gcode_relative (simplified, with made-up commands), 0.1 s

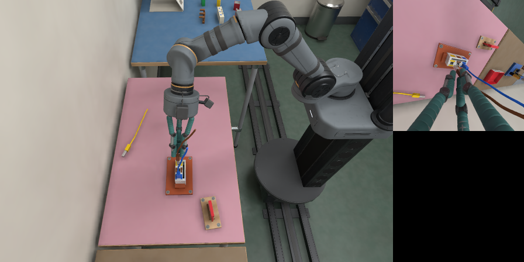R 643 280 111, 9 48 -87, -90 42 14, 14. Base. Camera 594 672 811, -1 -56 -83, -100 2 0

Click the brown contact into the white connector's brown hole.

G91 G1 X0.4 Y6.1 Z-1.5 A0.0 B0.0 C0.0 S0.4
